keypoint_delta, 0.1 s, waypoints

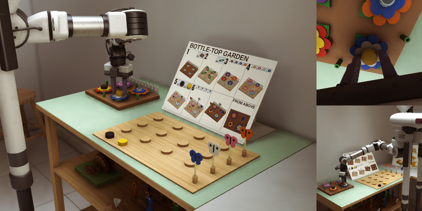R -165 548 1552, 1 100 1, 93 -1 -38, 38. Base. Camera 601, 0 37 93, 100 0 0

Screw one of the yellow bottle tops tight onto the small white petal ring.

R501500500510500496489500503 B500500500
